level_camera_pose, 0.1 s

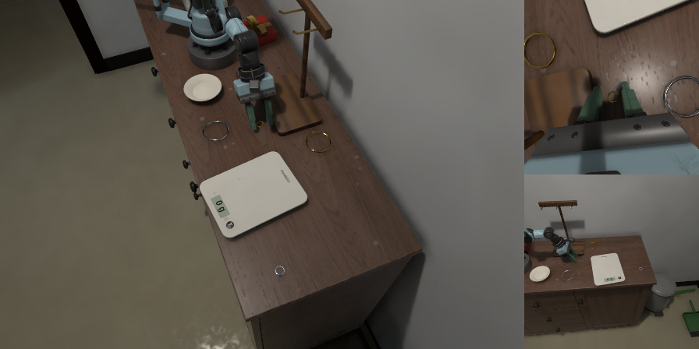R -27 834 713, 14 90 -41, -95 1 -31, 36. Camera 853, -3 84 55, 100 3 0
R493709428514590459405501469036

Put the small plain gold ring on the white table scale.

hold
